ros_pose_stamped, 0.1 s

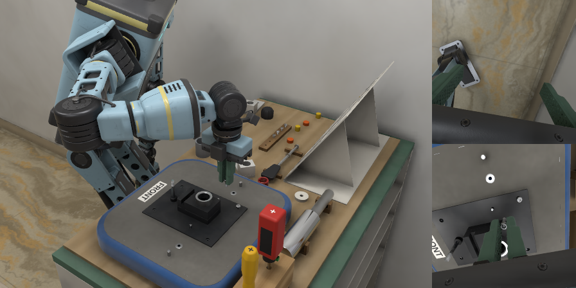R 378 -501 998, 0 0 -100, 86 -51 0, 9. L -24 279 340, -4 9 -100, 50 87 6, 110. Base. Camera 417 -1365 1648, -6 84 -54, 100 7 0
right_pose: {position: {x: 0.3784, y: -0.5007, z: 0.9981}, orientation: {x: -0.868, y: -0.497, z: -0.001, w: 0.002}}
right_gripper: {position: 0.0095}
left_pose: {position: {x: -0.0241, y: 0.2792, z: 0.3405}, orientation: {x: -0.257, y: -0.965, z: -0.038, w: 0.032}}
left_gripper: {position: 0.1100}
base: {forward: 0.0000, left: 0.0000, turn_left: 0.000}

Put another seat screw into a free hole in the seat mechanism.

right_pose: {position: {x: 0.3609, y: -0.5533, z: 0.9951}, orientation: {x: -0.870, y: -0.493, z: 0.003, w: 0.003}}
right_gripper: {position: 0.0003}
left_pose: {position: {x: -0.0241, y: 0.2794, z: 0.3405}, orientation: {x: -0.257, y: -0.965, z: -0.038, w: 0.032}}
base: {forward: -0.0001, left: 0.0000, turn_left: 0.000}
